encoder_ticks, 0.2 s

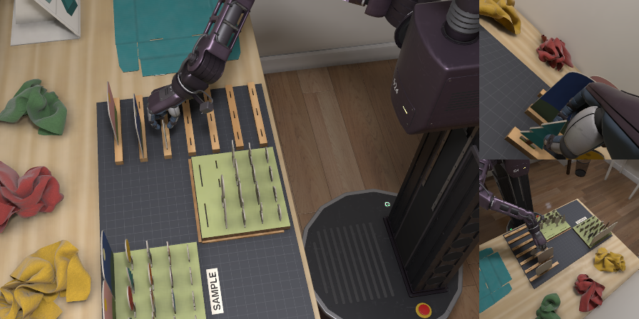R joints 98 34 -122 91 49 -45 83, 612 -137 97, 7 0 -100, 100 -1 7, 7, tips 13 26 104, 13 53 105, 6 37 62, -8 34 55, -18 33 50. Torso joints 656. Base. Camera 571 720 1206, -9 -55 -83, -99 16 0
3159,2438,656,3078,2609,1532,2988,7,13,26,104,13,53,105,6,37,62,-8,34,55,-18,33,50,656,0,0,2048

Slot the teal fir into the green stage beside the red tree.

3159,2438,656,3079,2609,1532,2988,1,13,30,104,14,48,105,6,37,62,-8,34,55,-18,33,51,656,0,0,2048
